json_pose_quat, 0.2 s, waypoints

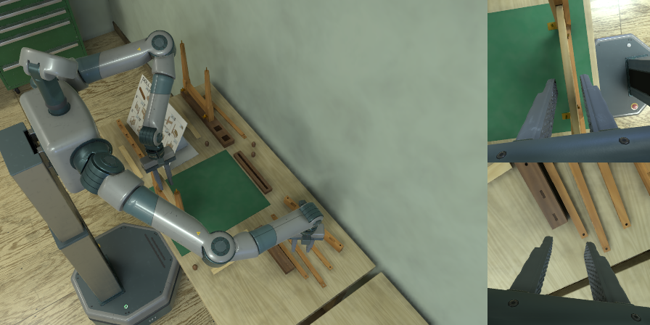R 599 -662 970, 0 0 -100, 81 -59 0, 46. L 295 -142 1023, -1 -20 -98, -100 1 1, 33. Base. Camera 5 -1095 2448, 35 49 -80, 83 -56 2
{"right": {"position": [0.599, -0.662, 0.970], "rotation": [0.001, 0.891, 0.454, 0.001], "gripper": 0.046}, "left": {"position": [0.295, -0.142, 1.023], "rotation": [0.073, 0.701, -0.706, 0.066], "gripper": 0.033}, "base": [0.000, 0.000, 0.000]}

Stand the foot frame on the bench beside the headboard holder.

{"right": {"rotation": [0.001, 0.891, 0.453, 0.006]}, "left": {"position": [0.300, -0.134, 1.043], "rotation": [0.074, 0.701, -0.706, 0.067], "gripper": 0.049}, "base": [0.000, 0.001, 0.000]}
